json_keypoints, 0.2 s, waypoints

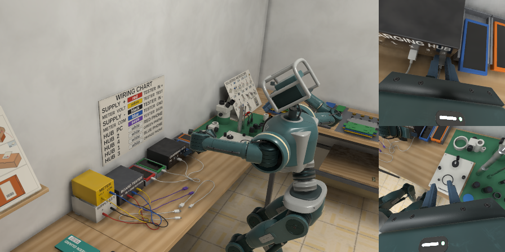R 292 -390 259, 54 39 -74, 59 -81 -1, 26. L 581 17 41, 67 0 -74, -1 -100 -1, 16. Base. Camera -373 1605 1087, 46 -78 -43, -85 -53 4
{"right": {"points": [227.4, -437.6, 348.2, 278.6, -371.6, 259.0, 305.5, -408.8, 258.7]}, "left": {"points": [500.8, 17.2, 130.4, 580.9, -0.9, 41.1, 581.5, 34.9, 41.5]}, "base": [0.0, 0.0, 0.000]}

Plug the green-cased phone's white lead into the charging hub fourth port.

{"right": {"points": [227.1, -437.5, 348.2, 278.3, -371.5, 259.0, 305.3, -408.8, 258.8]}, "left": {"points": [500.1, 17.7, 130.9, 579.6, -5.4, 41.2, 580.2, 39.4, 41.4]}, "base": [-0.2, 0.3, 0.000]}
